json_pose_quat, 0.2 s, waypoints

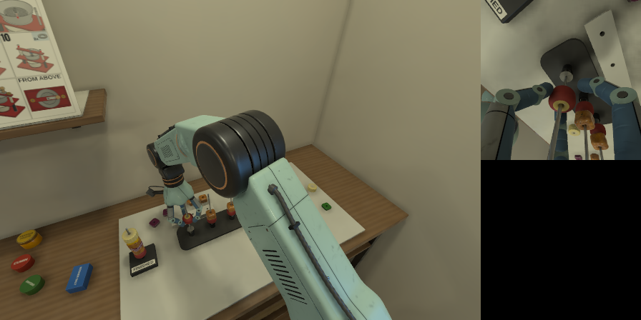R 508 149 116, -19 -4 -98, 50 -87 -6, 37, tips 0 -20 146, 28 17 147, -23 13 146. Base. Camera 47 172 695, 71 -35 -61, -44 -90 0
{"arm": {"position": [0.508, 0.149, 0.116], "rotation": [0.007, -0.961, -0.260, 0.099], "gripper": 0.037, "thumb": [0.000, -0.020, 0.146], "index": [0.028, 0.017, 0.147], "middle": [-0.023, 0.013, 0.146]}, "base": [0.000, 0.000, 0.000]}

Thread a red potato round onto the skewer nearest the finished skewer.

{"arm": {"position": [0.510, 0.149, 0.107], "rotation": [0.031, -0.949, -0.259, 0.178], "gripper": 0.021, "thumb": [0.000, -0.015, 0.144], "index": [0.029, 0.017, 0.147], "middle": [-0.015, 0.007, 0.143]}}
